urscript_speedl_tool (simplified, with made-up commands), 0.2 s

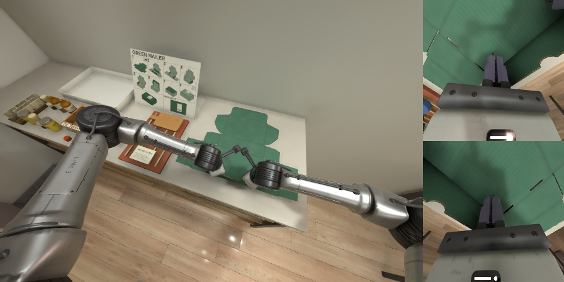R 163 588 194, -6 95 31, 79 -14 59, 2. L 35 581 235, 27 94 22, 28 15 -95, 2. Base. Head 18 58. Camera 1471, 0 85 53, 100 0 0

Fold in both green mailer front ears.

right: speedl(in_tool([-0.004, -0.059, 0.000, 0.17, 0.01, -0.89]), a=5)
right: rq_move(247)
left: speedl(in_tool([-0.001, 0.056, 0.002, -0.19, 0.02, 0.83]), a=5)
left: rq_move(247)
set_base([0.000, 0.000, 0.00])
set_head([0.00, 0.00])
